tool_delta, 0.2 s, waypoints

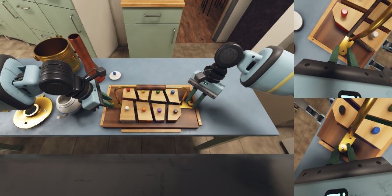R 189 416 234, -30 91 -30, -71 0 71, 24. L -158 416 234, 37 91 16, 38 1 -92, 25. Base. Head 0 58. Camera 1199, 0 85 52, 100 0 0

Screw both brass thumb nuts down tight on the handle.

R500501500500500500476 L500500500500500500475 B500500500 E500500
